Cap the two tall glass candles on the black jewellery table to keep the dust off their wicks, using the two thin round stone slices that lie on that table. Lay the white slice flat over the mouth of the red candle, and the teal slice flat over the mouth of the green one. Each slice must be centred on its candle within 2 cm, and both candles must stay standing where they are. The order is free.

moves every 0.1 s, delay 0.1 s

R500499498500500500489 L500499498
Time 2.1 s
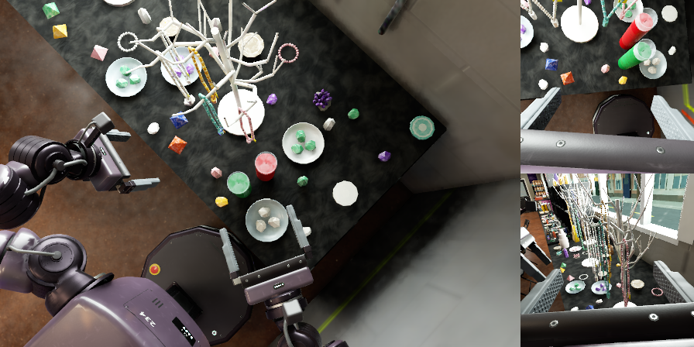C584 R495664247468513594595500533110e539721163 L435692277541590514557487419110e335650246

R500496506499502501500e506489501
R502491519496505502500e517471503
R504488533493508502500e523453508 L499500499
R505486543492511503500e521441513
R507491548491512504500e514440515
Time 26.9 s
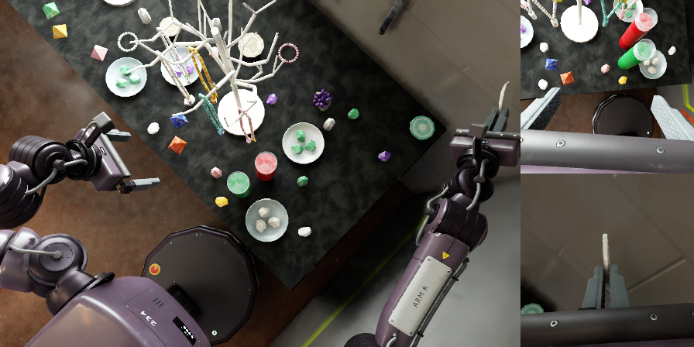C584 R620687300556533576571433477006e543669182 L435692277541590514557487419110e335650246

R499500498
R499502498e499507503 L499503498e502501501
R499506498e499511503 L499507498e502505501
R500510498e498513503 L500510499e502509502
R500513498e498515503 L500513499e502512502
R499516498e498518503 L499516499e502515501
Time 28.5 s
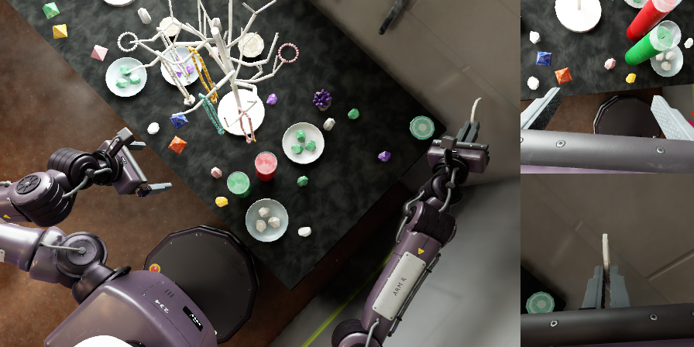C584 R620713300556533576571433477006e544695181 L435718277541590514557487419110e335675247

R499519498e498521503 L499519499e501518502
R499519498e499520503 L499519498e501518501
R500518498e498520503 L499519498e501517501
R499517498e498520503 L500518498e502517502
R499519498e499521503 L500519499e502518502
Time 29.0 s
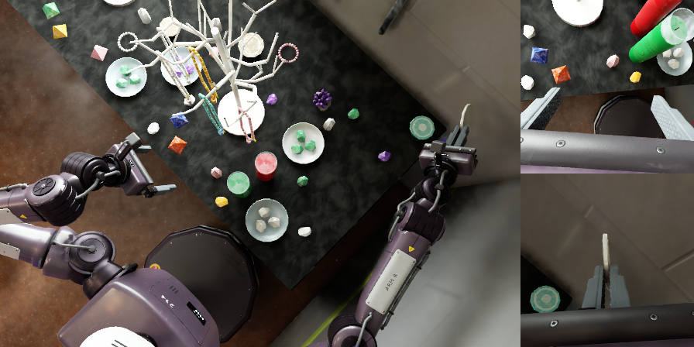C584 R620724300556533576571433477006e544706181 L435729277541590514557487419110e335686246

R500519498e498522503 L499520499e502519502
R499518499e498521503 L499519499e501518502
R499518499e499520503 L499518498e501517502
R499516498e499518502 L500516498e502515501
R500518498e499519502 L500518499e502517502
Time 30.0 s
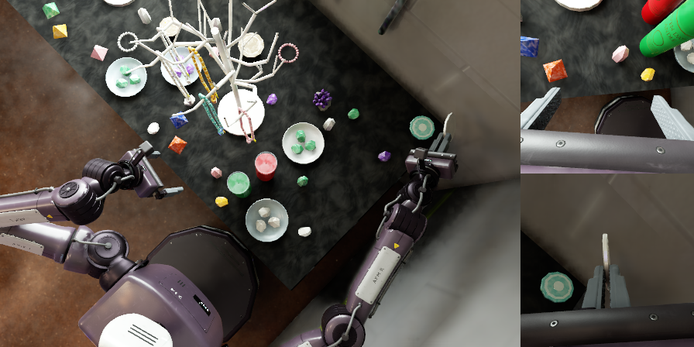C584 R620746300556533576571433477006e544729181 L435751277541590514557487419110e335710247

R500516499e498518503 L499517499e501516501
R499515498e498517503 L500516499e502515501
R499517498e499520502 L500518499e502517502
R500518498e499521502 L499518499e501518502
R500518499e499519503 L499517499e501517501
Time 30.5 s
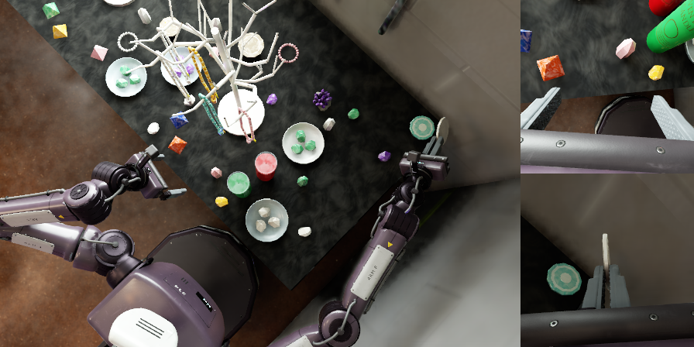C584 R620755300556533576571433477006e544737181 L435760277541590514557487419110e335718247

R499517499e499519502 L500517498e501517501
R499517498e499520502 L500519498e501518502
R500518498e499520502 L499519499e501518502
R500517499e499519502 L499517499e501516501
R499516499e499518502 L500516499e502515501
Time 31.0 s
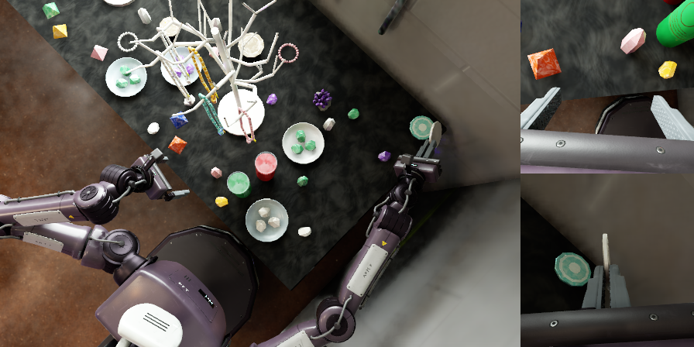C584 R620766300556533576571433477006e544748182 L435771277541590514557487419110e335728247

R499514498e498517502 L500514499e502515501
R499511498e498517503 L499511499e502514500
R500507498e498512503 L499508499e502510500
R500504499 L500505499e502504501
hold
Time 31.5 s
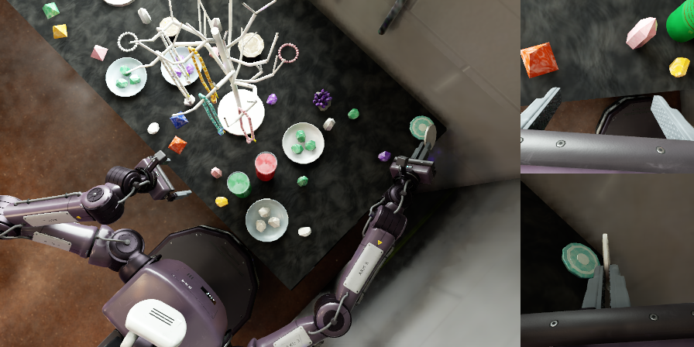C584 R620774300556533576571433477006e543757182 L435779277541590514557487419110e335737246

hold
R499499498
hold
hold
R505508503504501499500
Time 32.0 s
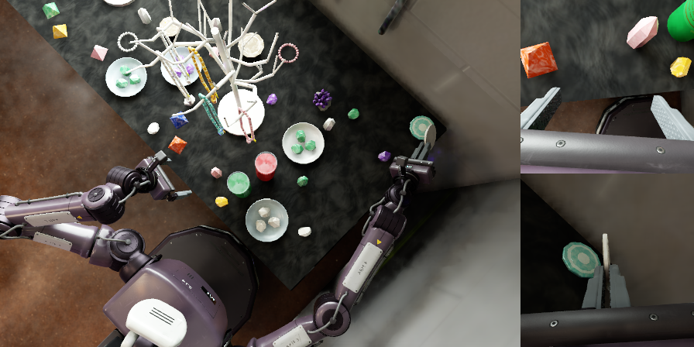C584 R620774300556533576571433477006e543756182 L435779277541590514557487419110e335737246

R511515507506501499500
R509517507505501499500 L500500499
R505512505505501499500
R501507502504501500500
R499504500
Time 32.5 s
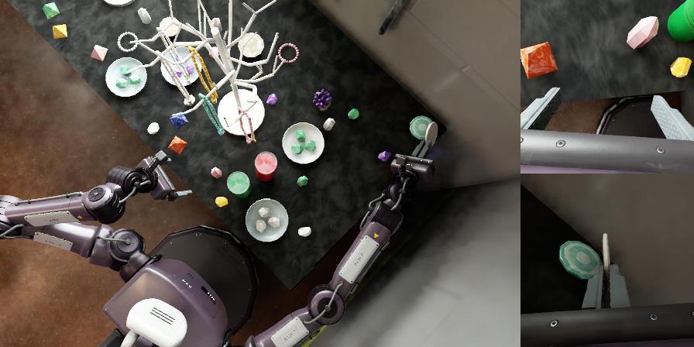C584 R624780304557526578570435470006e540763188 L436779277541590514557487419110e335737246

R499501499
hold
hold
hold
R496499499498499499500
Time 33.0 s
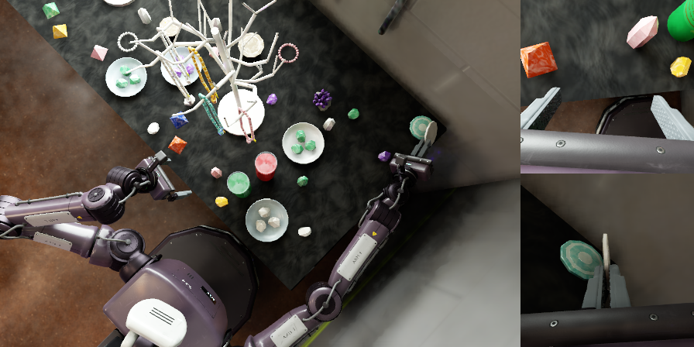C584 R624782304558525578570435469006e539764189 L435779277541590514557487419110e335737246

R493499500495498498500
R491499501493497497500
R489499501491496497500
R489499500491496497500
R490498499491496497500
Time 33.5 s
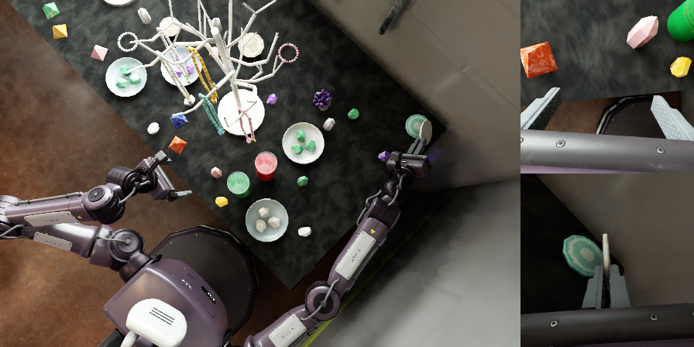C584 R620782306555533577568428483006e538760190 L435779277541590514557487419110e335737246

R491498498491496497500
R491498497491496496500
R492498496491495496500
R492499495491495497500
R492500494491495497500
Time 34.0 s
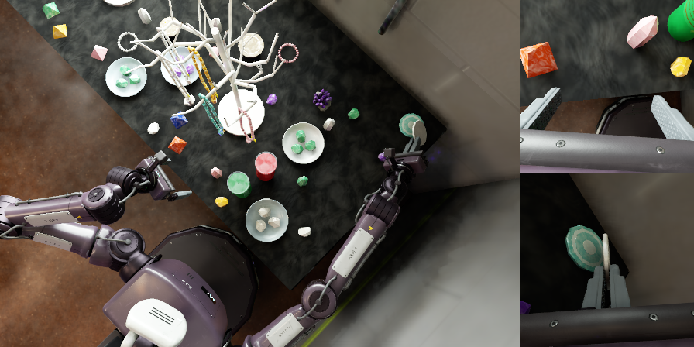C584 R616781305551543575564423500006e536757192 L435779277541590514557487419110e335737246

R493500494491495497500
R493500492491495497500
R493500490491495497500
R495500489491494498500
R495499489491494498500
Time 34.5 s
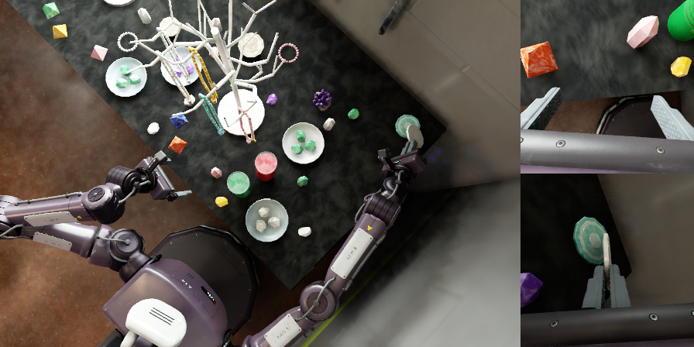C584 R613781302546552572557421522006e535752192 L435779277541590514557487419110e335737246

R495499490492495498500
R497500490494496499500
R498500493
R498501496498500500500
hold
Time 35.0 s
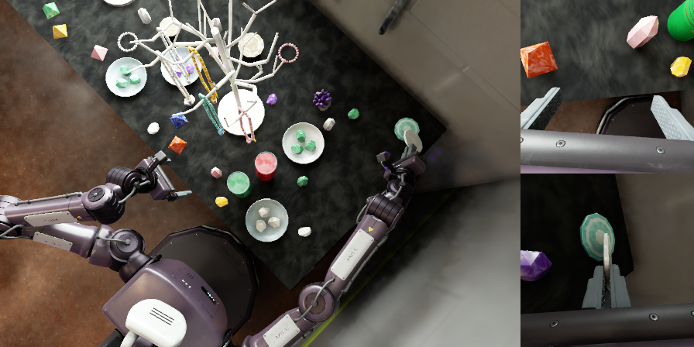C584 R611780299543557570553421532006e534749192 L435779277541590514557487419110e335737246

hold
R499496497501500502500
R499492497503501503500
R502490499507503506500
R505492501511504509500
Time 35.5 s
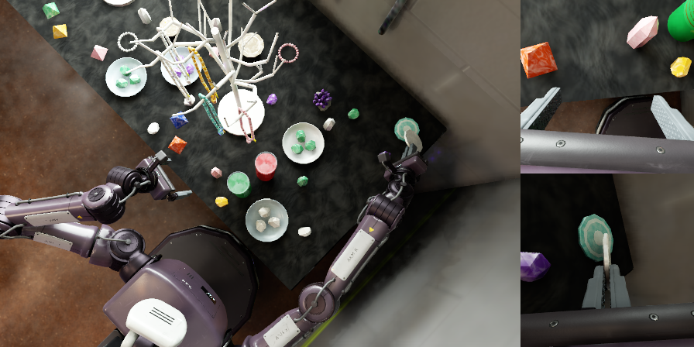C584 R612778299542556571558423527006e534749192 L435779277541590514557487419110e335737246

R505495503512504509500e504506498
R507496502512505509500
R507496502513505510500
R506498503513504510500e500511502
R506500503512504509500e501511501
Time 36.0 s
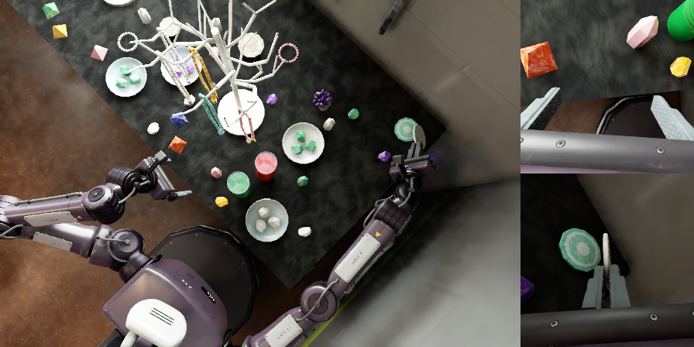C584 R615776302539547579572431506006e535752192 L435779277541590514557487419110e335737246

R504502502512504509500e505512498
R503506501512504510500e508512493
R502507500512505510500e512513488
R498507500511504508500e513514485
R496504500508503506500e511512487
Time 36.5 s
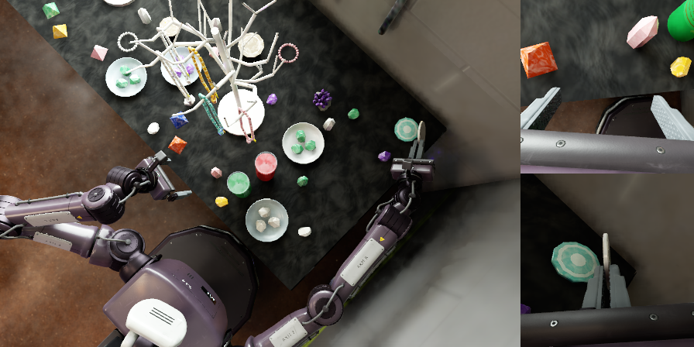C584 R618779304538536585583446485006e539758188 L435779277541590514557487419110e335737246

R492502501503501504500e503504496
R488500504499499502500
R486498505497499502500
R485498505496499502500
R484498503495499502500
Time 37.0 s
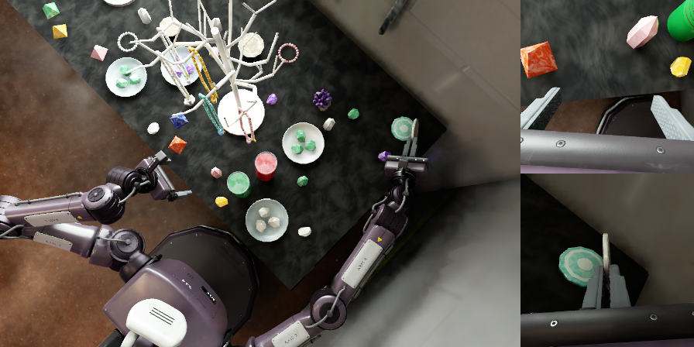C584 R612780306537537585586452484006e541759185 L435779277541590514557487419110e335737246

R484498502495499502500
R485497500495499502500
R485497499496499502500
R485497497496499502500
R485498496495499502500
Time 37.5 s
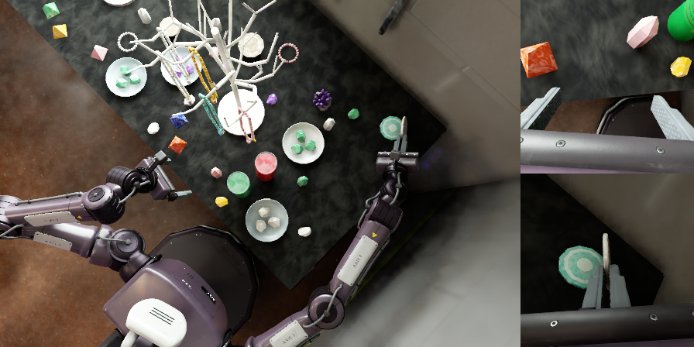C584 R604779307534546582588454490006e540755187 L435779277541590514557487419110e335737246

R485497494495499502500
R485497493496499502500
R486498491496499502500
R487498491495499502500
R489498491496499502500
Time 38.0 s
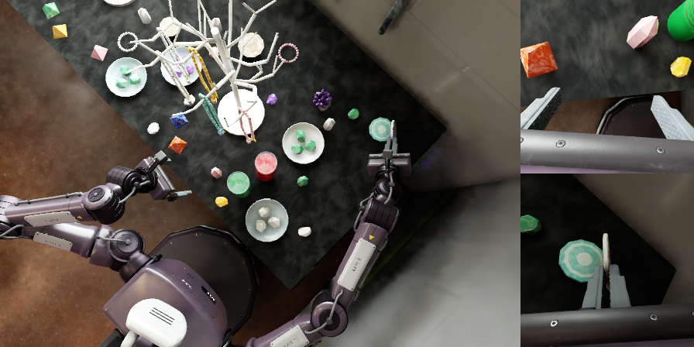C584 R596778304530556577590457496006e541750184 L435779277541590514557487419110e335737246

R491498492497500501500
R496498494
hold
hold
hold
hold
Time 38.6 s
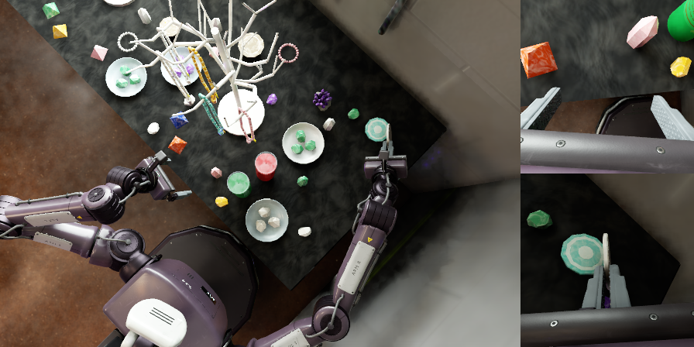C584 R593778302530558576591458497006e542749182 L435779277541590514557487419110e335737246

R499499500
hold
R500500499
hold
hold
hold
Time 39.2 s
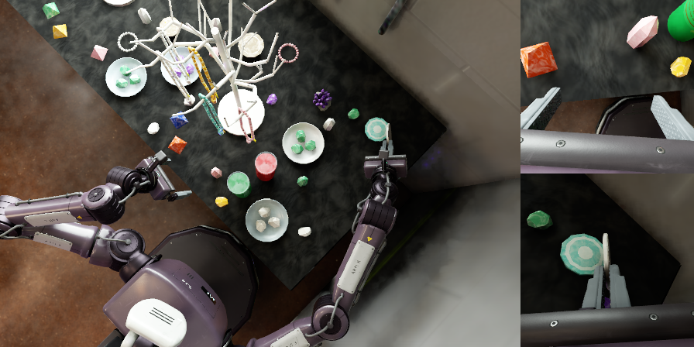C584 R593778303529558576591458497006e541749182 L435779277541590514557487419110e335737246

R498496498501499502500
R496492497502499505500
R494488496503500508500
R491485495503500511500
R488481494503499514500
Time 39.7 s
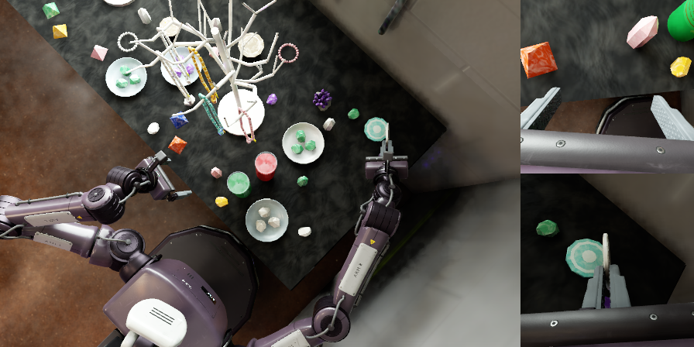C584 R591775302523558578594466497006e541748182 L435779277541590514557487419110e335737246

R485478493504499517500
R483478492504499518500
R482479492504499518500
R481479492503499517500
R480479492503498517500
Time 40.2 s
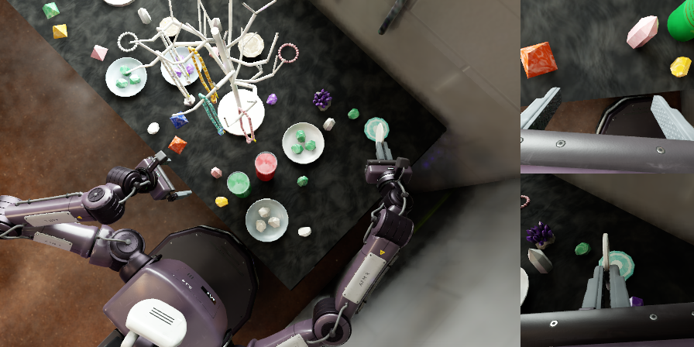C584 R583763299503557582600499497006e541745181 L435779277541590514557487419110e335737246

R479479491503498518500
R478480490502498518500
R477480491501497518500
R476480491500497518500
R475480491500497517500
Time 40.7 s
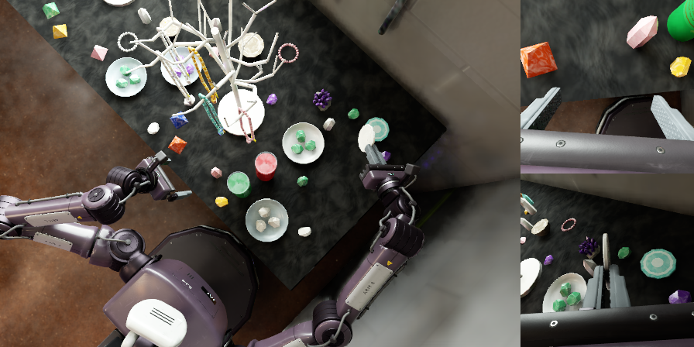C584 R569751294479550584593536502006e540741180 L435779277541590514557487419110e335737246

R474480490500497517500
R473481489499496518500
R473482489499495518500e502497495
R472483490499495517500e505500492
R472484489498495517500e505502493
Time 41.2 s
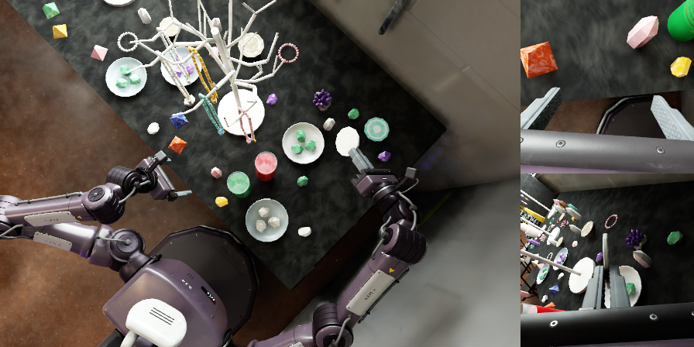C584 R556742290459542581578563507006e541740178 L435779277541590514557487419110e335737246

R471485489497494517500e504503495
R470486489497494516500e504504495
R469487489497494516500e504507498
R469488489496493516500e504510499
R469490490496492516500e505511498
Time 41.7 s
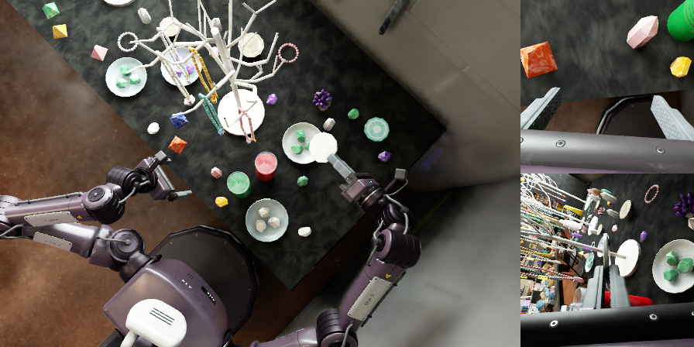C584 R540734285439530573553584510006e544743174 L435779277541590514557487419110e335737246

R468491490496492516500
R468494490495492516500
R468497490495492515500
R469500491495491515500
R470502491495491514500
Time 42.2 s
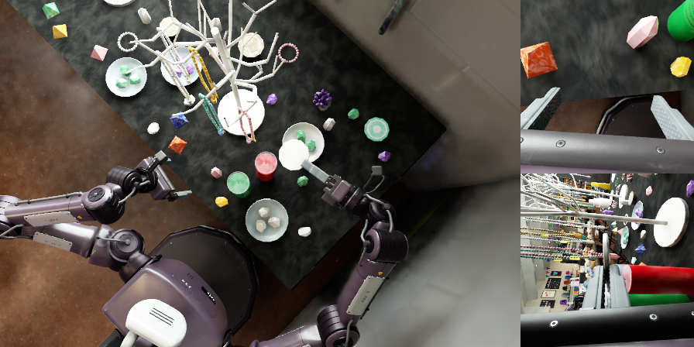C584 R522731280422515560524597507006e546752175 L435779277541590514557487419110e335737246

R472504493496491513500
R476506494496492512500
R483506495496494509500
R489505496498495506500
R494502497499497503500
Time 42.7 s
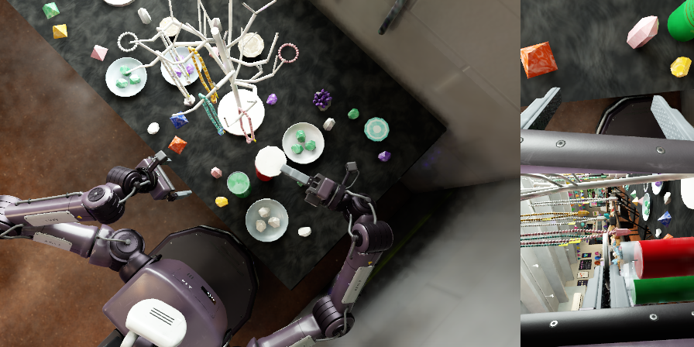C584 R509734278412501548502600501006e546765179 L435779277541590514557487419110e335737246

hold
hold
hold
R499503500
R497506500
R497507500
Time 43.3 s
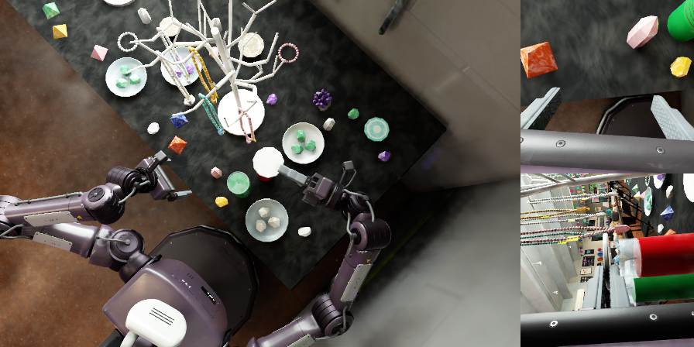C584 R508736278411500546500600500006e545767179 L435779277541590514557487419110e335737246

R499506499
R499504499
R500502499
R500501498
hold
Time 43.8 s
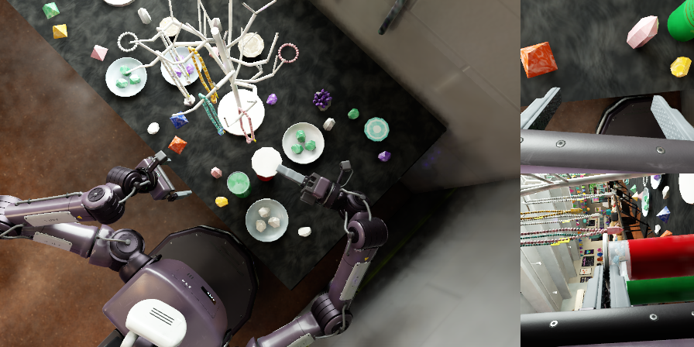C584 R508738278411500546500600500006e546769179 L435779277541590514557487419110e335737246

hold
R500500499500500500500
R500500499500500500530
hold
hold
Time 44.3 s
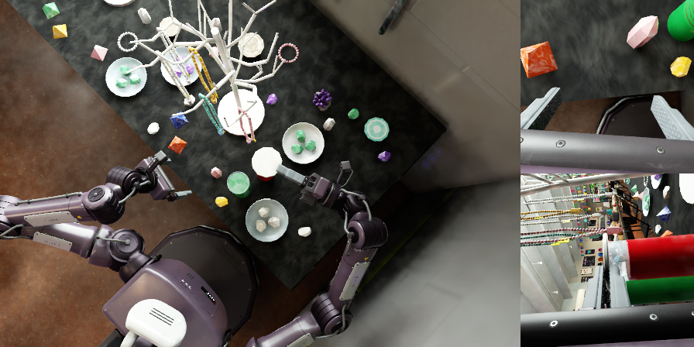C584 R508738278411500546500600500006e546769179 L435779277541590514557487419110e335737246

hold
hold
hold
R500499497500500500508
R505499495
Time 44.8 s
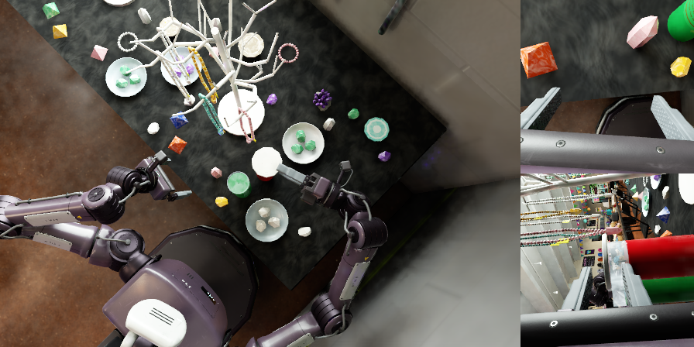C584 R508739278411500546500600500036e546769179 L435779277541590514557487419110e335737246

R510499493500500500511
R514499491
R515499491e505491491
R510499494e504493493
Re501497498
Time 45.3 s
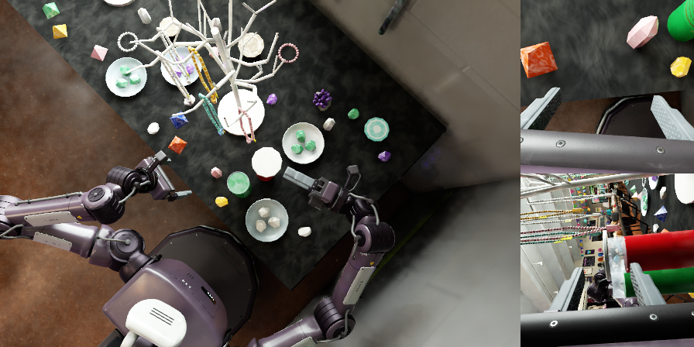C584 R514738275411500546500600500055e547767176 L435779277541590514557487419110e335737246

hold
hold
R505503501500502496539
R511506503499504491500
R516508505498506487500
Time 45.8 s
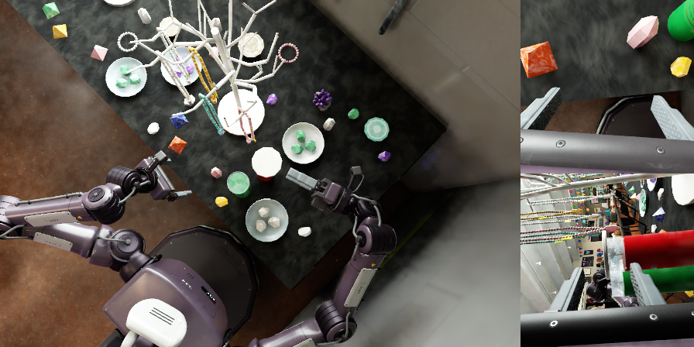C584 R515739275412502547502600499055e548765175 L435779277541590514557487419110e335737246

R519510508498507485500
R521512510498508484500
R521512510497508483500
R521511510497508483500
R522511511498508484500
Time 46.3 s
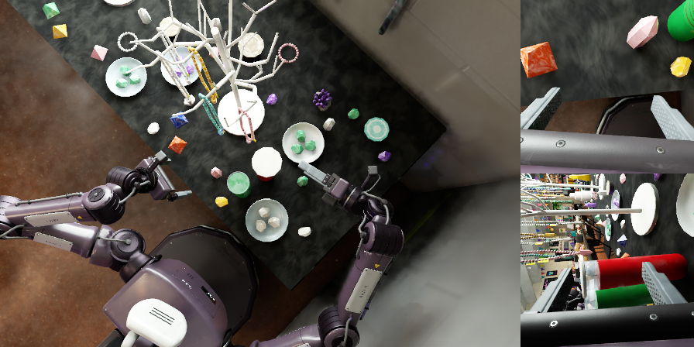C584 R526745280423528558530595493090e546750174 L435779277541590514557487419110e335737246

R523512511499507484500
R523512511498507483500
R523512512498508483500
R522512513499508484500
R523513513500508484500
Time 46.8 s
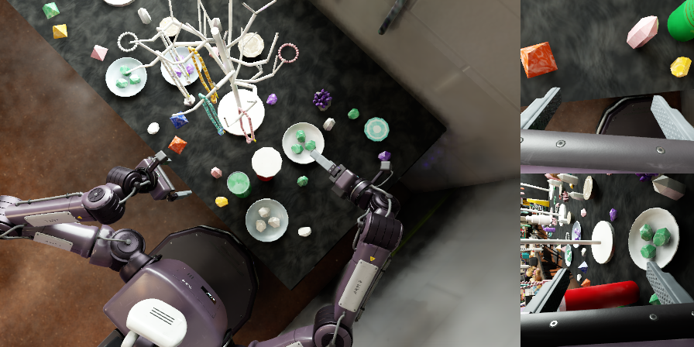C584 R539752287445552565557581483094e540739177 L435779277541590514557487419110e335737246

R524513512500508483500
R525513512499508483500
R525513513500507484500
R524513513500507483500
R525514513500508483500
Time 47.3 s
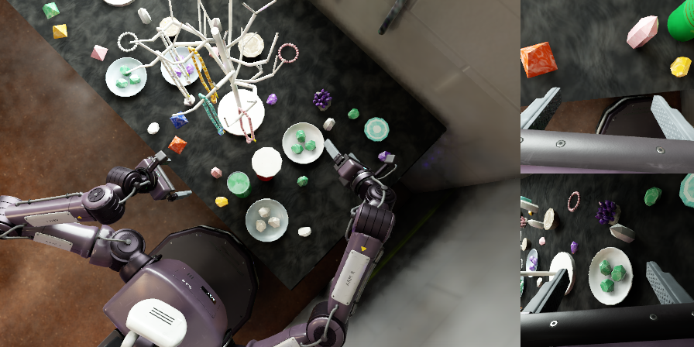C584 R553760295474566571576559473094e537736181 L435779277541590514557487419110e335737246

R526514513501507483500
R526516513501507484500
R526517513501507484500
R526517512502507483500
R527517511502506483500
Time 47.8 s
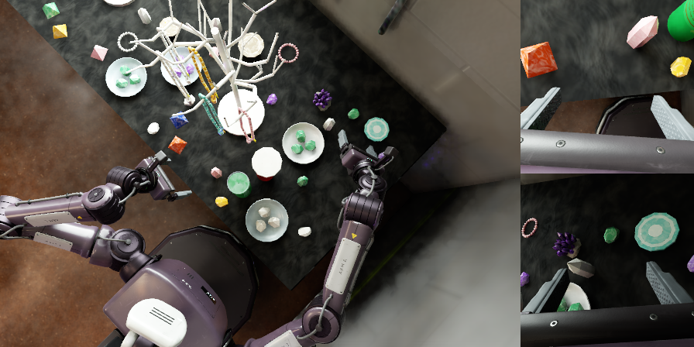C584 R569770304509569572587530461094e535739185 L435779277541590514557487419110e335737246

R527518511502506483500
R526518511503506483500
R524518509503505485500
R520514506502504488500
R514510504502503491500
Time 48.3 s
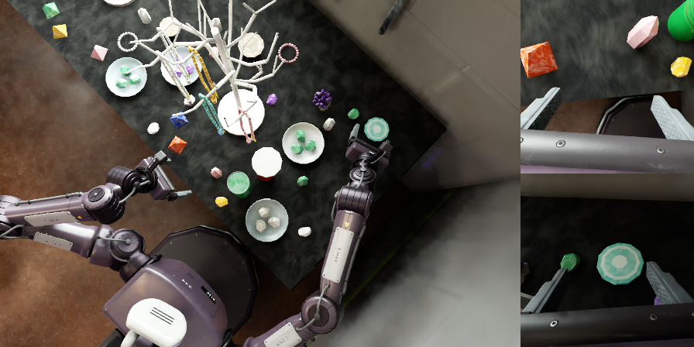C584 R584780310536559572588505452094e535745188 L435779277541590514557487419110e335737246

R506505502
hold
hold
R500499498
hold
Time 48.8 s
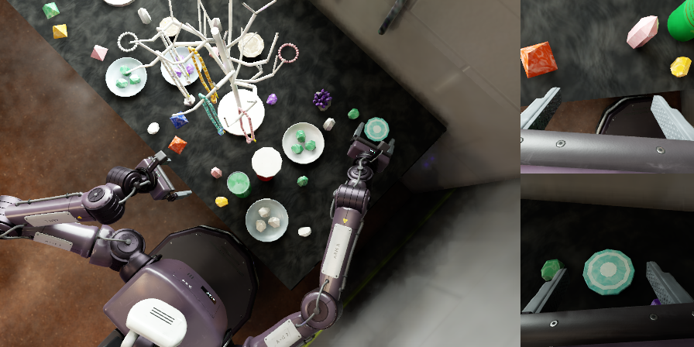C584 R586782311541556572587500451094e535746189 L435779277541590514557487419110e335737246

hold
R504501507
R508503515
R508509516
R507512512
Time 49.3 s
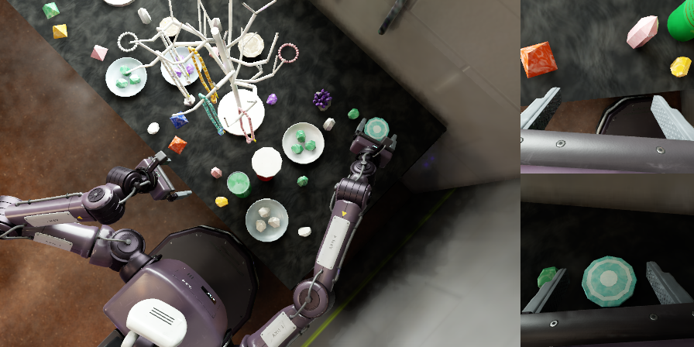C584 R589784317540556572587500451094e528750198 L435779277541590514557487419110e335737246

R504511505
R501509501e495508506
R501507498e501502500
R500505498e501502500
Re501503501
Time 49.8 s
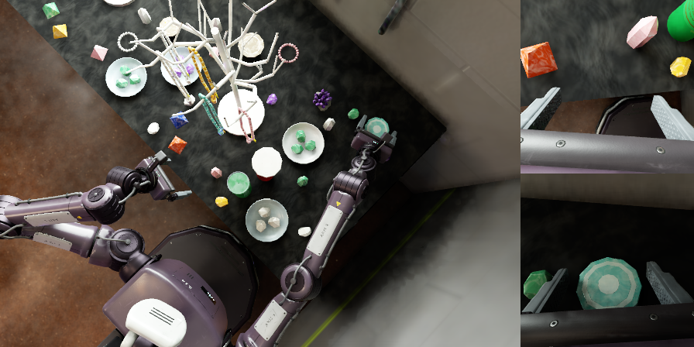C584 R591789319541556572587500451094e523755203 L435779277541590514557487419110e335737246

hold
hold
R499500497500500500460
R499499497500500500460
R499499497500500500460
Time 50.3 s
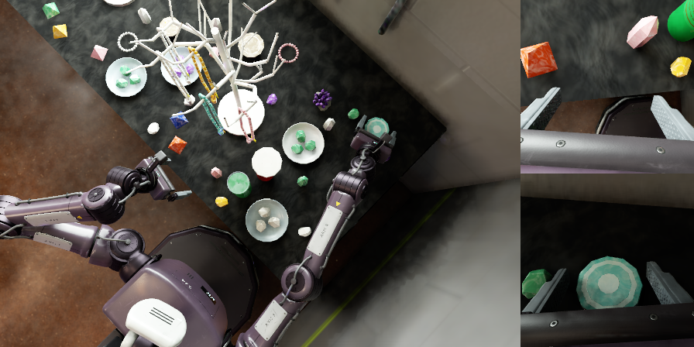C584 R591790319541556572587500451094e524755203 L435779277541590514557487419110e335737246

hold
R499499498500500500460
R499499498500500500490
R499500498500500500490
R499500497501500500490
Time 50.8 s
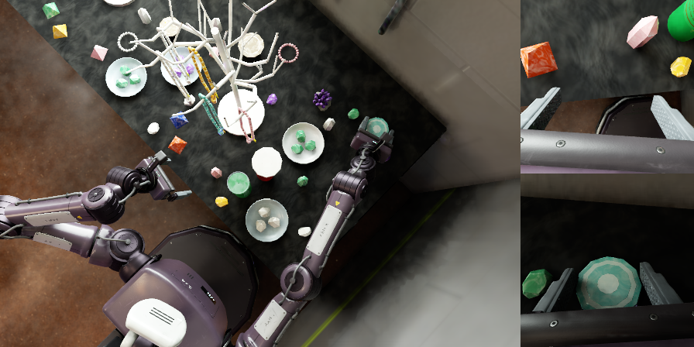C584 R591789319541556572587500451078e523755203 L435779277541590514557487419110e335737246

hold
hold
hold
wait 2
R498493497
R495486495
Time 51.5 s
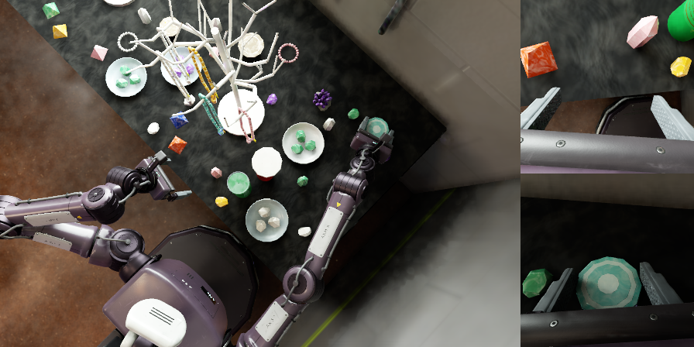C584 R590789319541556572587500451077e525753202 L435779277541590514557487419110e335737246

R491475492500499500500
R487469489500498500460
R482462485500498500460
R477459481500498500460
R473459479500498500500
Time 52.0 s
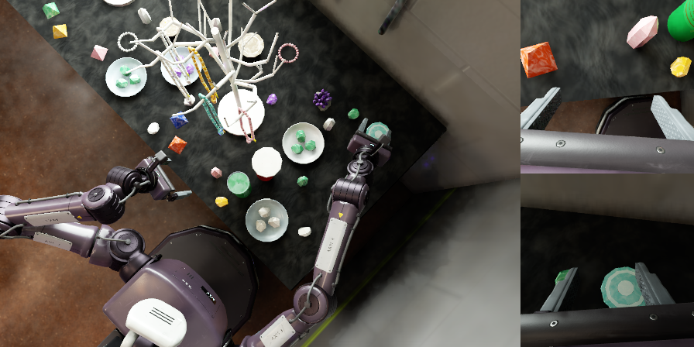C584 R582771312539555573588500453052e532739189 L435779277541590514557486419110e335737246

R474464479500498501460
R485479487500499501462
R495494495
hold
hold
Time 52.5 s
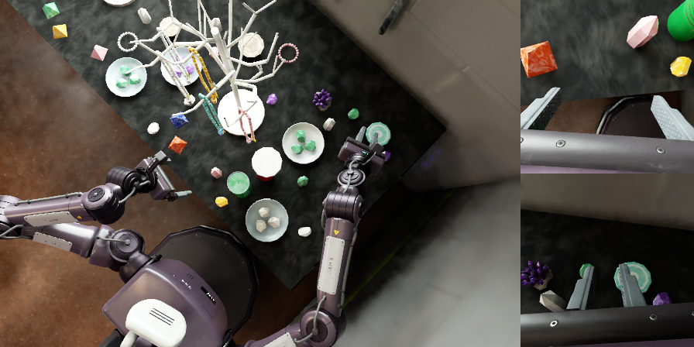C584 R575762307538556574589500455021e534733182 L435779277541590514557486419110e335737246

hold
hold
R505503499500501500540
R510508499499502500540
R514514500498502501540
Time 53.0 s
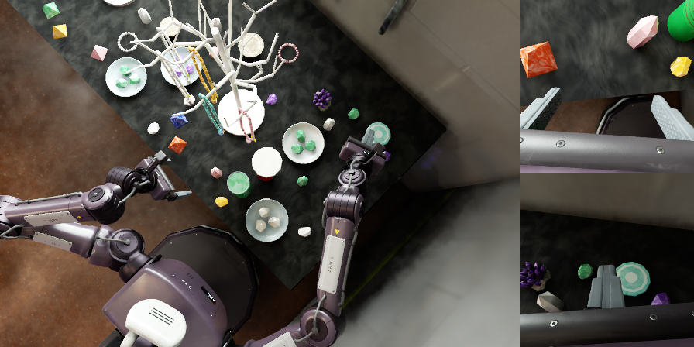C584 R576763307538556573589500454000e534733183 L435779277541590514557487419110e335737246

R516518500498503501540
R517524500498504501540
R517527500498504501540
R514526500498503501540
R510521499499503501539
